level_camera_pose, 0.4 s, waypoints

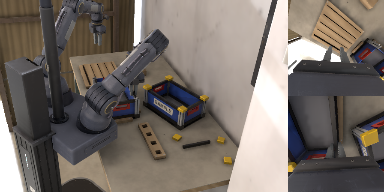R -16 989 1556, 0 100 0, 95 0 32, 13. L -255 863 1941, 0 100 0, 73 0 -68, 26. Base. Camera 1086, 2 54 84, 100 -4 0
R496747639500600500595500532013 L436716735500600500573500432026 B500500500

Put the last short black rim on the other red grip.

R496747639500600500595500532047
